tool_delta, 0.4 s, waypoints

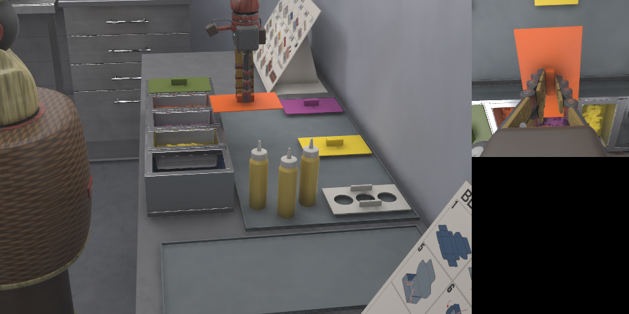R 29 586 1441, 2 100 0, 13 0 -99, 15. Base. Camera 749, 0 47 88, 100 -1 0

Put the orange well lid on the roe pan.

R361406483501499499493 B500500500
